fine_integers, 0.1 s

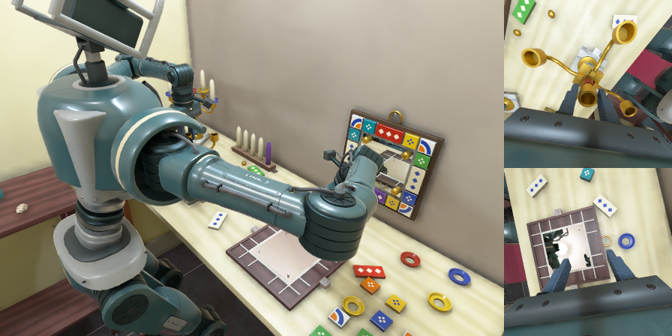R 417 -333 152, 0 42 -91, 100 0 0, 67. L 302 143 220, 0 -1 -100, -95 -31 0, 35. Base. Camera -180 -712 707, 57 63 -53, 75 -66 1
41704,-33349,15174,-19853,-19791,-4325,6689,30209,14312,21999,25431,-18356,31,3466,0,0,0

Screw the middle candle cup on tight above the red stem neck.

41710,-33347,15176,-19853,-19790,-4324,6689,30206,14313,21900,28552,-12990,46,4344,4,-2,0
